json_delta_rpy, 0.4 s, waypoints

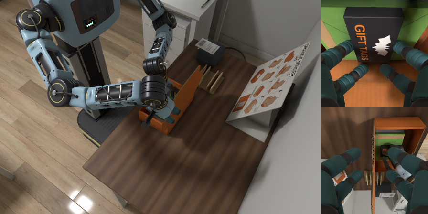R 576 -138 1050, -3 31 -95, -100 -8 0, 35, tips 19 -26 131, 19 26 131, -19 26 131, -19 -26 131. L 507 21 859, 46 5 -88, -9 100 1, 49, tips 18 32 131, 19 -34 131, -19 -17 128, -19 16 128. Base. Camera 828 -501 1776, -32 43 -84, 79 62 1

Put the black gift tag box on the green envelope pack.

{"right": {"position": {"x": 0.0, "y": -0.2, "z": 0.0}, "thumb": {"thumb_x": 0.0, "thumb_y": -0.2, "thumb_z": 0.0}, "index": {"index_x": 0.0, "index_y": 0.1, "index_z": 0.1}, "middle": {"middle_x": 0.0, "middle_y": 0.2, "middle_z": 0.4}, "ring": {"ring_x": 0.0, "ring_y": 0.0, "ring_z": -0.8}}, "left": {"position": {"x": -0.5, "y": -0.3, "z": -3.7}, "rotation": {"roll": -0.2, "pitch": 0.0, "yaw": -0.1}, "grip": 0.32, "thumb": {"thumb_x": 0.0, "thumb_y": -1.0, "thumb_z": 0.0}, "index": {"index_x": 0.0, "index_y": 1.5, "index_z": 0.0}, "middle": {"middle_x": 0.0, "middle_y": -0.3, "middle_z": 0.0}, "ring": {"ring_x": 0.0, "ring_y": 0.3, "ring_z": 0.0}}, "base": {"forward": 0.0, "left": -0.1, "turn_left": 0.0}}
